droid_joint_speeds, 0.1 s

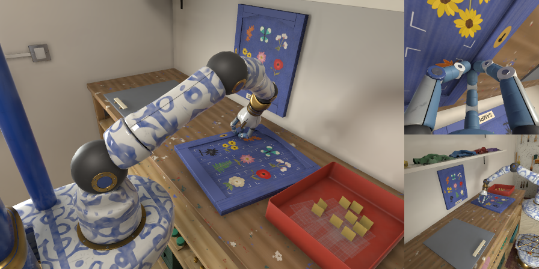R joints 10 57 29 72 3 48 -78, 650 179 33, 7 45 -89, 12 88 46, 7, tips 0 -11 146, 10 7 147, -10 7 147. Torso joints 493. Base. Camera -29 -462 593, 51 68 -53, 81 -59 3

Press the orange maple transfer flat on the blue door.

[0.02, 0.01, 0.00, -0.02, 0.00, 0.02, -0.01, 0.95, 0.000, -0.011, 0.002, 0.000, 0.000, 0.000, -0.003, -0.014, 0.002, 0.000, 0.000, 0.000, 0.00]
